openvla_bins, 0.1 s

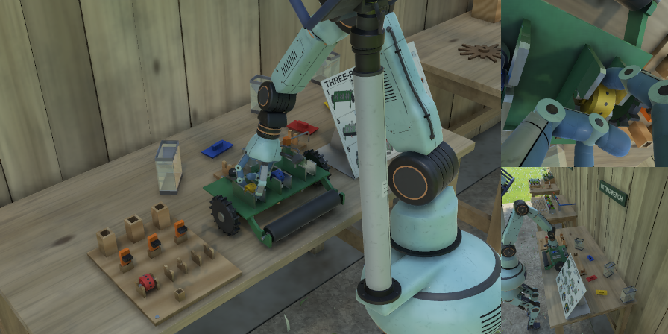R 12 55 1663, -21 90 37, -77 9 -64, 39, tips 0 28 103, 23 12 146, -24 13 147. Base. Camera 1054, -4 -84 -55

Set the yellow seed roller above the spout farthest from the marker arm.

128 128 128 128 128 128 79 128 128 128 127 128 127 128 127 127 128 128 128
